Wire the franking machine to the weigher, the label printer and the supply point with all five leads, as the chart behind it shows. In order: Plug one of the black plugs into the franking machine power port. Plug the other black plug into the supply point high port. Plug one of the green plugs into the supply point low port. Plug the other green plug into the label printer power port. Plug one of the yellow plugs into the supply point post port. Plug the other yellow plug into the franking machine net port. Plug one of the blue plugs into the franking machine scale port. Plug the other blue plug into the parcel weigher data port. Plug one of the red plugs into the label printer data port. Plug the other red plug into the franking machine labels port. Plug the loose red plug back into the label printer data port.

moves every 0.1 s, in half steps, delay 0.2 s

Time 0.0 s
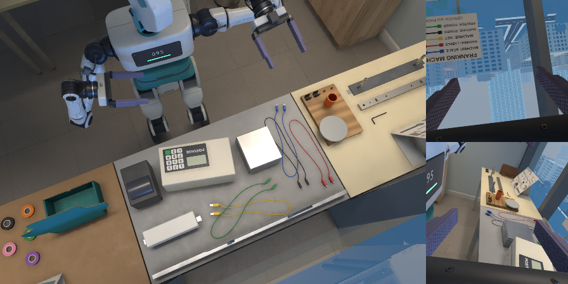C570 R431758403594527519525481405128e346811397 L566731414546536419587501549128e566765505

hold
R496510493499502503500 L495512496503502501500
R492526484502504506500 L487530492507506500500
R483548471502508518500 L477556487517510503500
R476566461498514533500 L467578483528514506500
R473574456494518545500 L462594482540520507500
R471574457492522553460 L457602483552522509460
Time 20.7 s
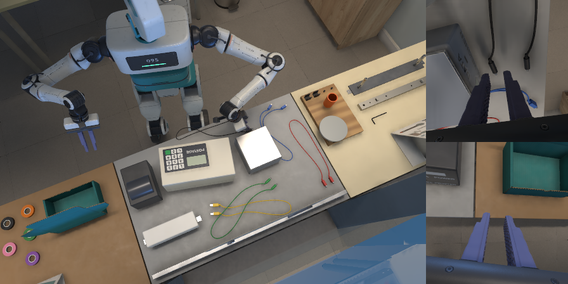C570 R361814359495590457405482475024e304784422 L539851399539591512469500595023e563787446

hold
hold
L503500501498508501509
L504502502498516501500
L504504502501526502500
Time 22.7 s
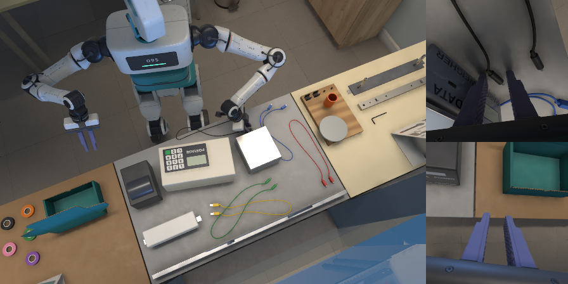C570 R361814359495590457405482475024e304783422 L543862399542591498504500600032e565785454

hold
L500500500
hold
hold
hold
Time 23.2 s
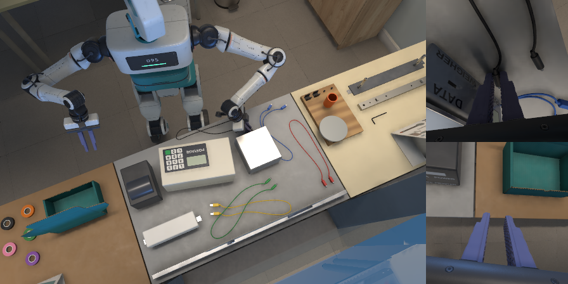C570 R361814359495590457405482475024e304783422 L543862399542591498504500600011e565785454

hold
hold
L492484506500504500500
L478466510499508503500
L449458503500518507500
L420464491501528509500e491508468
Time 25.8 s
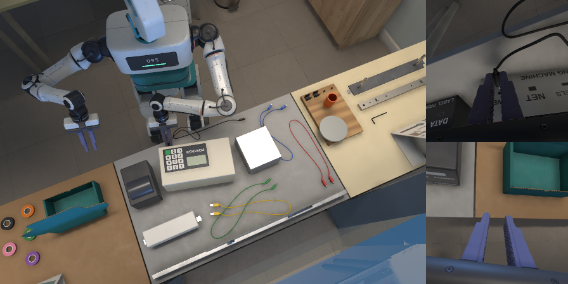C570 R361814359495590457405482475024e304784422 L441853376506591458599500515011e511788396

L501500497
L502500492
L502500489
L502498489
L502498489
L501500487
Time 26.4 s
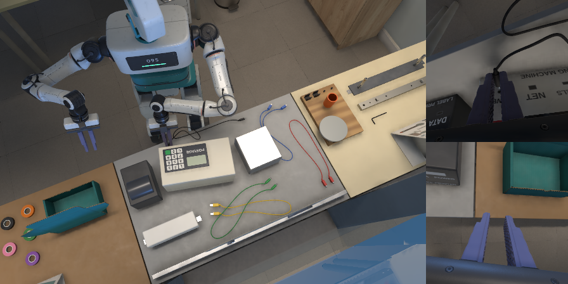C570 R361814359495590457405482475024e304784422 L441853375506591458599500515011e512787396

L501500487
L502500489
L502500489
L503498486
L503498483
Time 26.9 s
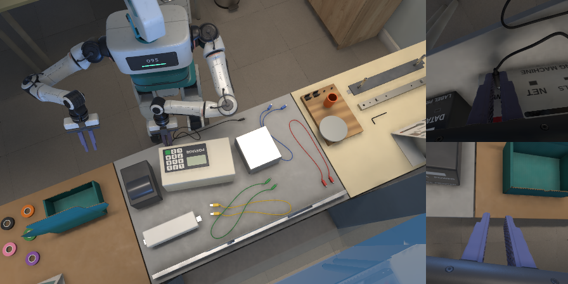C570 R361814359495590457405482475024e304784422 L442853372506591459599500515011e512787396

L504500481
L505500478
L505500475
L505500471
L504500473
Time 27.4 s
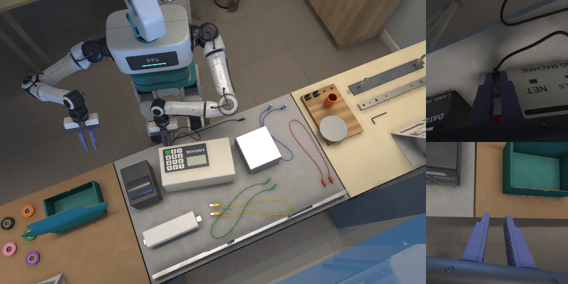C570 R361814360495590457405482475024e304784422 L442853371506592460599500515011e513787396

L499500498500500500500
L501500497496500501500
hold
L501500497
hold
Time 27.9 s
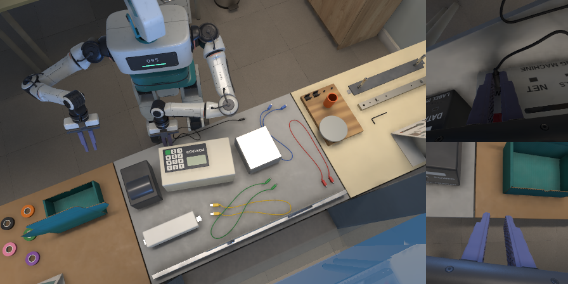C570 R361814359495590457405482475024e304784422 L442853370506592460599500515011e513787396

hold
L500498500497498499500
L499498503
L499500506497500499500
hold
hold
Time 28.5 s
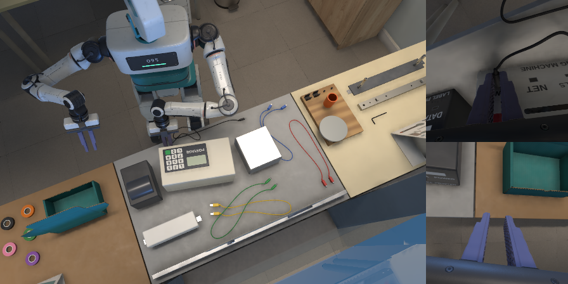C570 R361814359495590457405482475024e304784422 L442853370506591459599500516011e513787396

L500500500500500500500
hold
hold
hold
L500500500500500500514
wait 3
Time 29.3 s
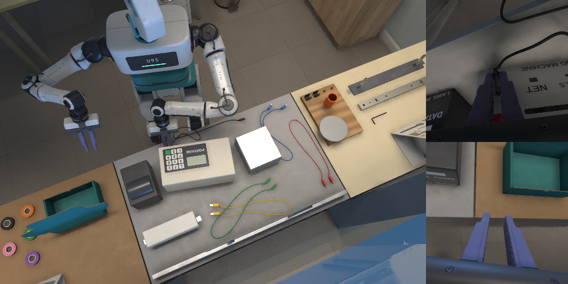C570 R361814359495590457405482475024e304784422 L442853370506591458599500515011e513787396

L501498502
L505486511501496502500
L513472523502492503500
L534470533504480507500
L563476540508466512500
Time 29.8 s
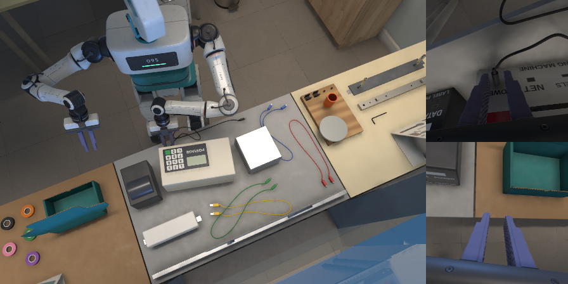C570 R361814359495590457405482475024e304784422 L443851372506591459598501517025e513787397

L587484545510454515500
L603492547511446517500
L609498545513440516500
L612502546513438513500e594498570
L612502546513438508500e589490573
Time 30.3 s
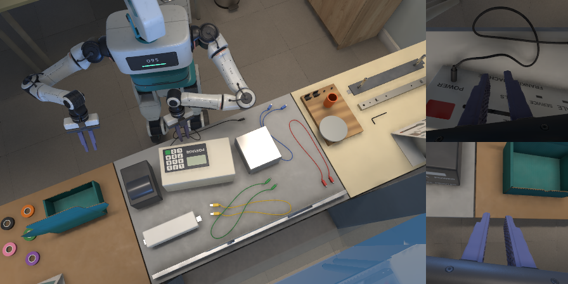C570 R361814359495590457405482475024e304784422 L464845383508595469584511554025e530788405

L612502546513440506500e581486579
L612502546513438501500e576482582
L613502548512438499500
L611500549511438495500
L611500551510438493500
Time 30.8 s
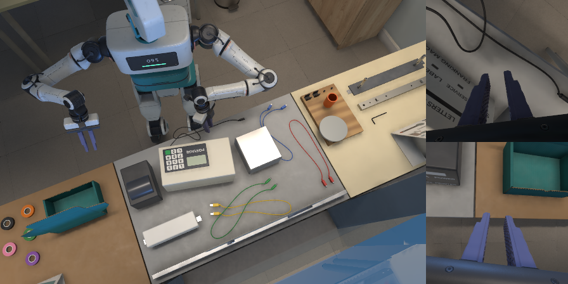C570 R361814359495590457405482475024e304784422 L494846396514598486539508592025e554786426

L609502553508440490500
L607504554508440487500
L593510546506448487500
L572520536504462488500
L544526523502476492500
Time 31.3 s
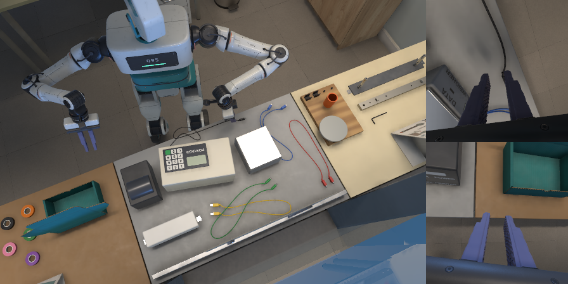C570 R361814359495590457405482475024e304784422 L524846411524597505482500598025e567777451

L522526512501488494500
L508516504501496497500
L502506499
hold
hold
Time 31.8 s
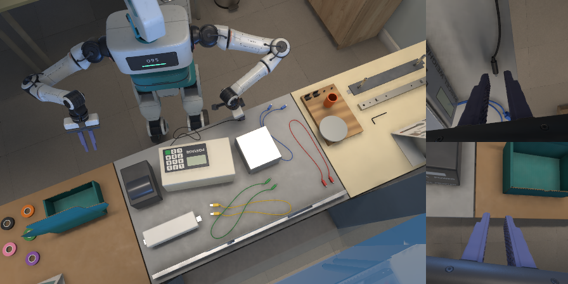C570 R361814359495590457405482475024e304784422 L532852415528595510467500594025e568775458

L503520498
L507538496
L506540498498502501500
L504534499
L503526501
L500518500
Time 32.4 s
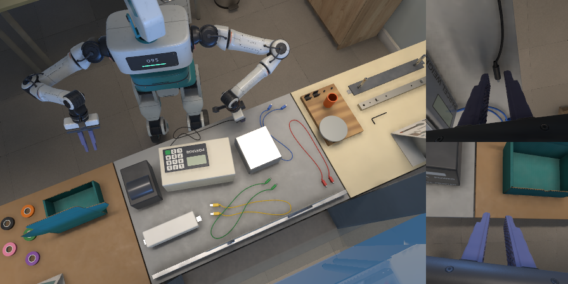C570 R361814359495590457405482475024e304784422 L533858415528596510468500595025e568777458

L500510500
L502506499
hold
hold
L498500501500500500476
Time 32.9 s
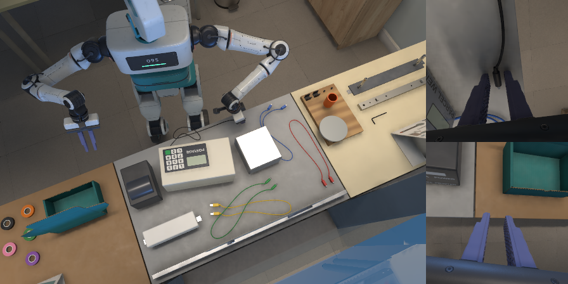C570 R361814359495590457405482475024e304784422 L534863415528596509468500595025e568778458

hold
L500500500
hold
hold
hold
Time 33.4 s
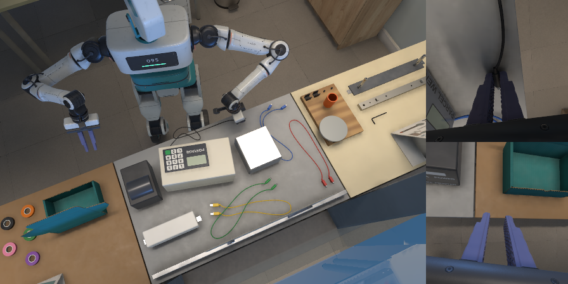C570 R361814359495590457405482475024e304784422 L534863415528596509468500595011e568778458

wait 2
L499480498
L495456496
L482438481498504504500
L466430463494510509500e500484481
L446426444484514513500
L435424430474518515500
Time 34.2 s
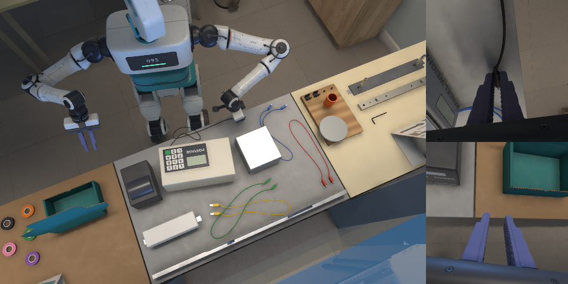C570 R361814359495590457405482475024e304784422 L532855413527596508469501595011e568776458

L426426424468522517500
L423426424466524518500
L420424433471524514500
L415422448481522510500
L411424468491522508500e471494416
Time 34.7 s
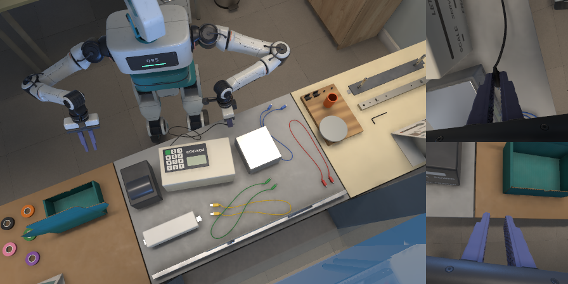C570 R361814359495590457405482475024e304784422 L514834394512597481485521597011e567773451

L406424485500522507500e460484404
L403424499506520506500e452476398
L403426509507520507500e448448410
Re502500499 L404426518503520508500e452424431
L406428524500518507500e455410446
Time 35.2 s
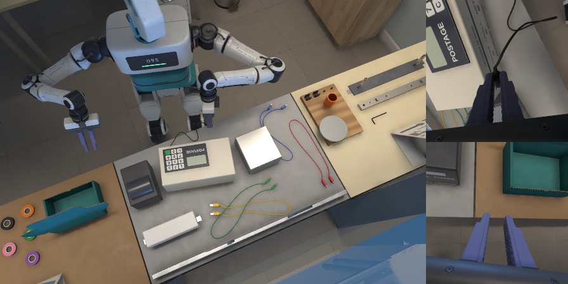C570 R361814359494590457405482475024e304784422 L490813387500596473503527596011e558770427

L418440521497514507500e458428458
L433452515496512508500e463444474
L454466511496508505500e478454488
L471478507498504504500e485466496
L485490503e493488497
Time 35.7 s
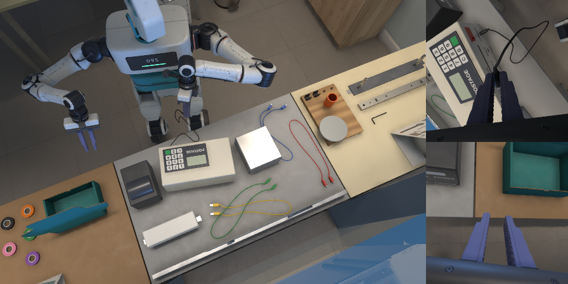C570 R361814359495590457405482475024e304784422 L466795392490596473517529594011e545750412

L496498501498502501500
hold
hold
hold
hold
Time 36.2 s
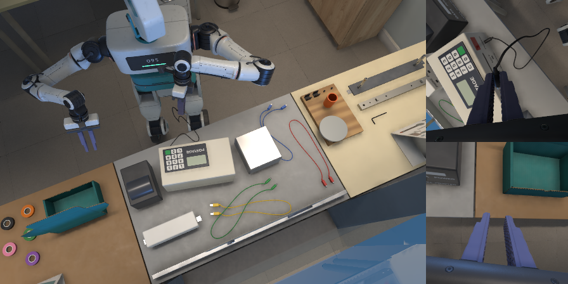C570 R361814359495590457405482475024e304784422 L462792392488595471518531593011e543746411

B501500497
B505500487
B511500472
L498500497 B517499458
R497502499 B522499446
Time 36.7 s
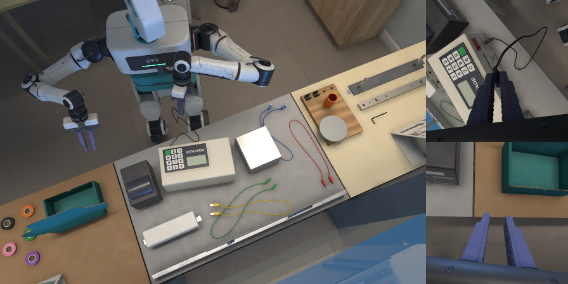C570 R359814360494590457405482476024e304784423 L461792391488595471520531593011e542746409

B525499437
B527498431
B528498429
B528498429
R498500501 B526498432
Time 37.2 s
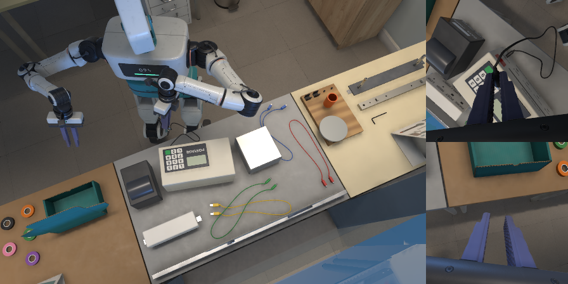C570 R337814365485590459402482497024e296783439 L444792374482595474539531587011e527746375

B524499438
B520499448
R502500499 B516499460
B510499473
R502498499 B504500488
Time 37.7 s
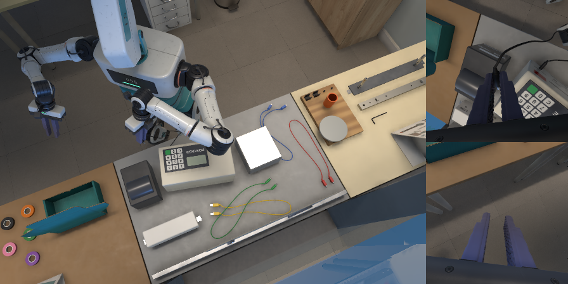C570 R314814377476590464404482521024e292783460 L419792360477595480559530575011e500746341

hold
hold
L502500499
R499502498
hold
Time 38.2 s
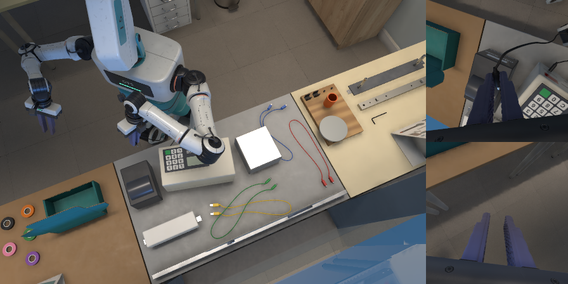C570 R310814380474590465405482525024e292784463 L415792359475595481562531572011e494746335

hold
hold
hold
hold
hold
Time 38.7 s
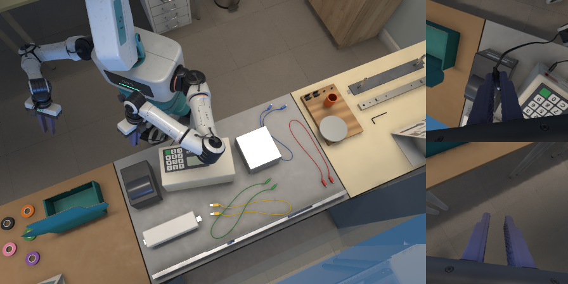C570 R310814380474590465405482525024e292784463 L415792358476595481562531572011e494746335

L502500499
L515506490498502497500
L529514478493506493500
L544524461490510488500
L553532446486512483500
L554536429485512477500
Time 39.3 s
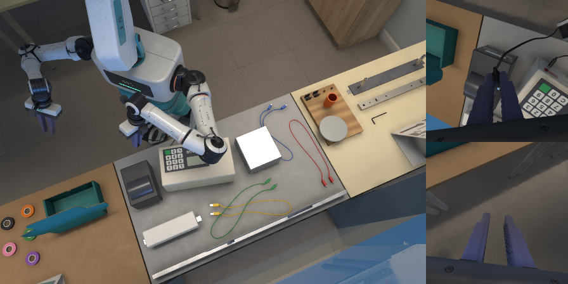C570 R310814380474590465405482525024e292784463 L418794356477595479565531570011e497747335

L551538414483514475500
L545538408483516475500
L544538406482514476500
L541538406482514473500
L539540407484514472500
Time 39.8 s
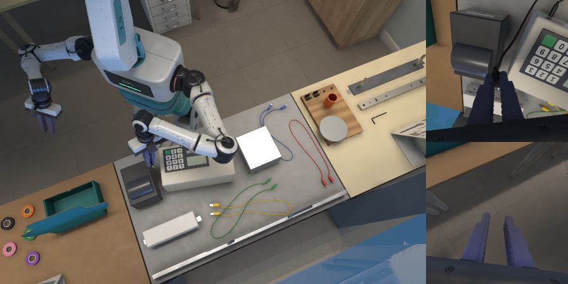C570 R310814380474590465405482525024e292784463 L432803336493595469579524556011e507754338

L539546410483514471500e507514500
L538554420486514471500e502512499
L530556440488512474500
L521554462491510479500
L511542483494506487500
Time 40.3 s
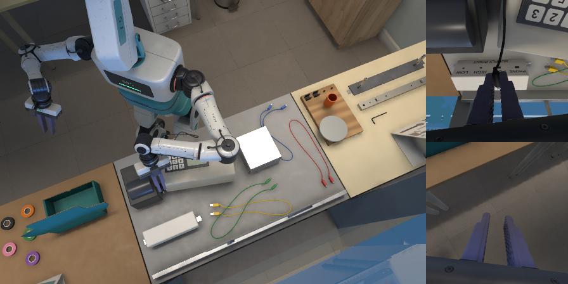C570 R310814380474590465405482525024e292784463 L443816312513589456590508543011e509759338

L505528497
L500514500499502498500
hold
hold
hold
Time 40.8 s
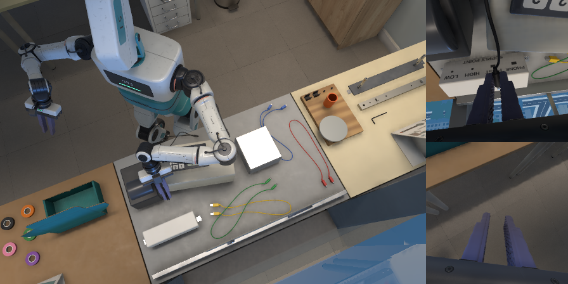C570 R310814380474590465405482525024e292783463 L446826307520585451593500538011e507763337

L496510493501498502500
L492522484505498504500
L485536474509500503500
L481546467511502505500
L479554461512500507500
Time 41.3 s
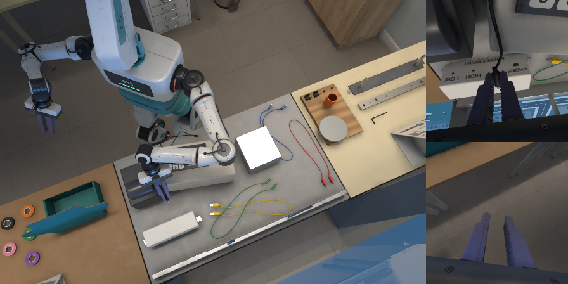C570 R310814380474590465405482525024e292783463 L445828306520586453592500538011e507764337

L476558456514500507500
L475560454514500507500
L476560456513500508500
L478550464512500507500
L481538472509500506500
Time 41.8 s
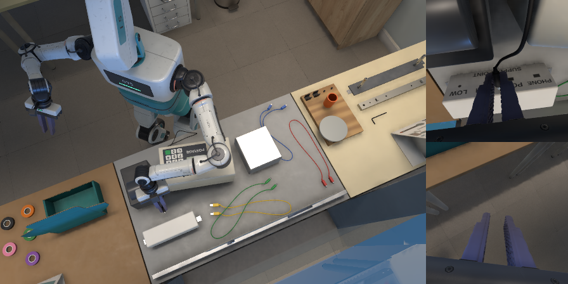C570 R310814380474590465405482525024e292783463 L439843295515592465592499539011e501770335

L487526480505502504500
L494518487504502502500
L497508495
L499502498
hold
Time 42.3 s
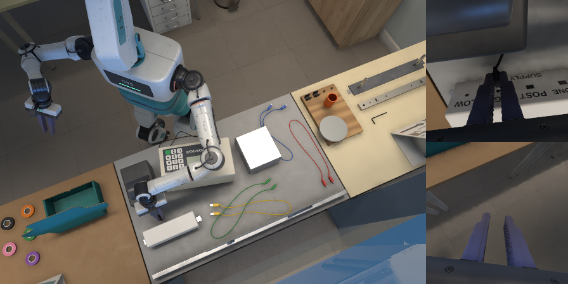C570 R310814380474590465405482525024e292783463 L435853288511596473592500538011e496774334

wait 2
L502500499
L501500494
L503500491
L503500491
L505500489
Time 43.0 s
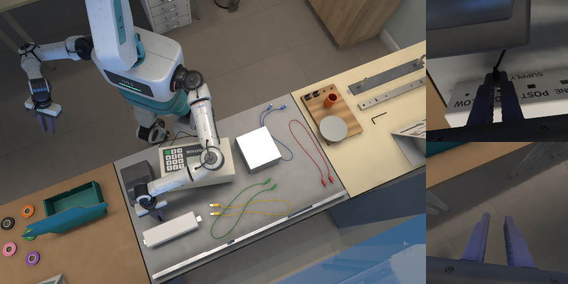C570 R310814380474590465405482525024e292783463 L435853287511596473592500538011e496774334

L505500489
L506500487
L506500484
L508500480
L509500477e499494498
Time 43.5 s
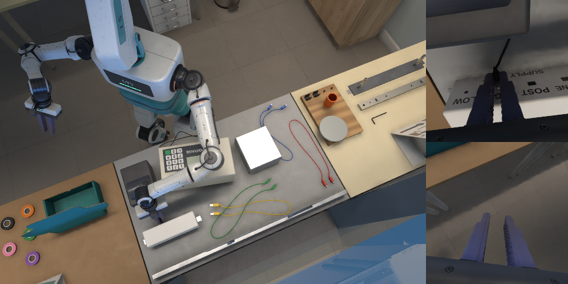C570 R310814380474590465405482525024e292783463 L436853285511596474593500538011e495774334

L510500475e499494498
L513502472e499496498
L511500473
L501502497500500500500
L501502497497498499500
